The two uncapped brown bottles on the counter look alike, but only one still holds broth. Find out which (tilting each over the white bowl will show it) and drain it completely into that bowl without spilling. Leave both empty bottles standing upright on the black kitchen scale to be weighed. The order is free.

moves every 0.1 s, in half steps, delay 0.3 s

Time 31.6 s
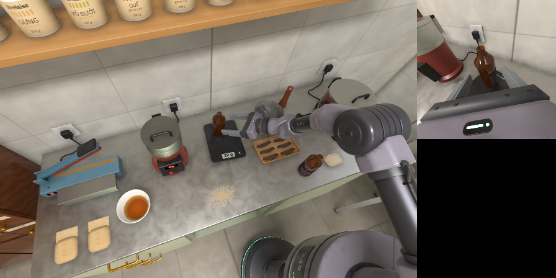C560 R522690381423550539545500589082e584591310

R511498495500500500513
R526492489
R546484479500502500500
R565478472
R578474467498504499500
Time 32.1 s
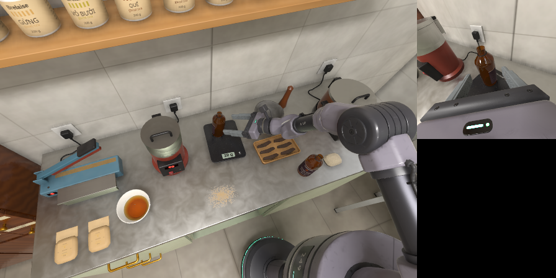C560 R524689380423550539546500589082e585589309

R587472462497504497500
R590474457499504498500
R590474457499504498500
R591476459497504497500
R590478457497506497500
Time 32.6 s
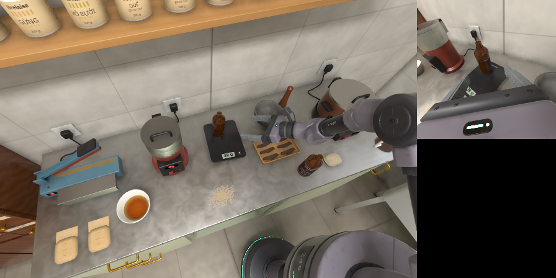C560 R544682371425551542549500587095e595578306

R590480456499506496500
R590480456499506496500
R591484453497506497500
R591488451499506496500
R591492451499508496500
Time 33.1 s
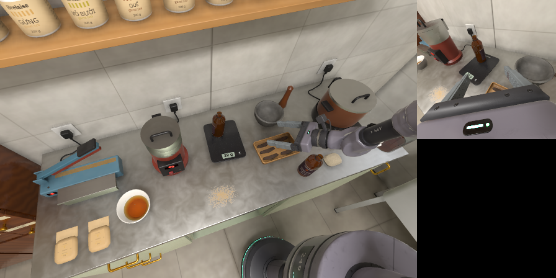C560 R569676360429554546554499584095e611566299

R590494449497508497500
R588500448497508497500
R587508446498510494500
R586516442497510495500
R581524439495510495500
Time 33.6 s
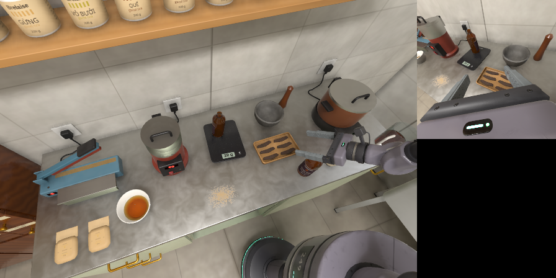C560 R594673346435556551561498580095e627559290

R575538439495510495500
R565550441493510496500
R545558453491510496500
R526560466491508496500
R510544483491506496500
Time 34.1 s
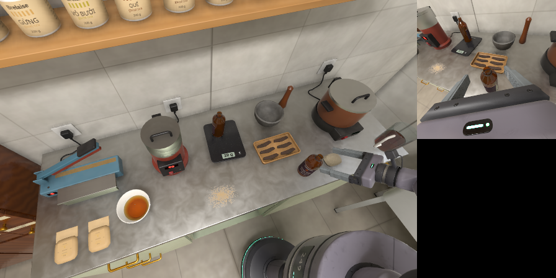C560 R616680330442560556568497573095e643560281

R501524496495506497500
R498510501498504499500
hold
hold
R495504505
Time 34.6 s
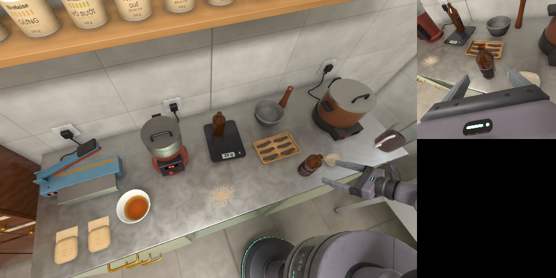C560 R621691324447564556573500568095e652567280

R489512511
R483522521
R477530529
R470536535
R468540535
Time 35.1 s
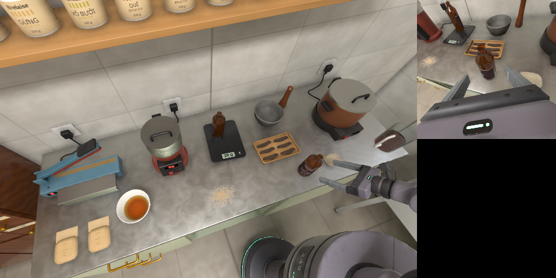C560 R619693326447564556573500568095e651569282

R469542537
R468540535
R473532530
R479524522499500498485
R487516514
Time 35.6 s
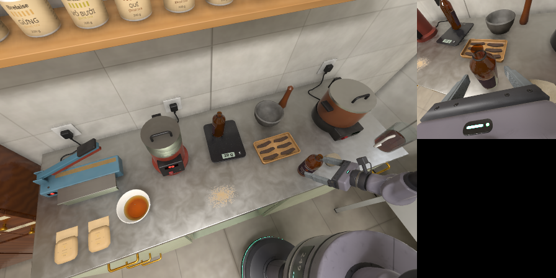C560 R610703336447564555573501569095e645579293

R494508508
hold
hold
R500500500500500500474
hold
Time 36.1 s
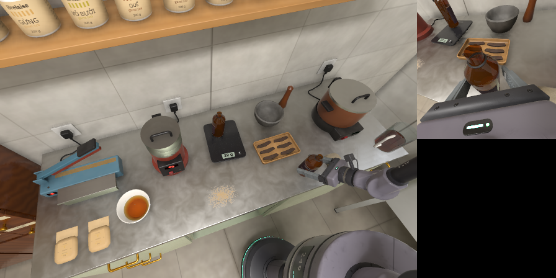C560 R606708340448565555573500569080e640584299

hold
hold
hold
hold
R499494498
